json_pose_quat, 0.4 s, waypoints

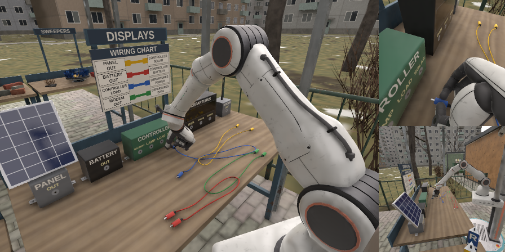R 782 140 31, 27 35 -89, 45 -87 -21, 0, tips 25 51 155, 26 80 157, 9 64 88, -14 61 80, -31 59 72. Base. Camera -84 318 594, 85 -27 -44, -30 -95 -1
{"arm": {"position": [0.782, 0.140, 0.031], "rotation": [0.148, -0.951, -0.208, -0.176], "gripper": 0.000, "thumb": [0.025, 0.051, 0.155], "index": [0.026, 0.080, 0.157], "middle": [0.009, 0.064, 0.088], "ring": [-0.014, 0.061, 0.080], "little": [-0.031, 0.059, 0.072]}, "base": [0.000, 0.000, 0.000]}

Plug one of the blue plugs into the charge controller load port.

{"arm": {"position": [0.809, 0.161, 0.034], "rotation": [0.141, -0.959, -0.197, -0.146], "thumb": [0.026, 0.055, 0.153], "index": [0.026, 0.076, 0.155], "middle": [0.009, 0.064, 0.089], "ring": [-0.014, 0.062, 0.079], "little": [-0.031, 0.059, 0.073]}}
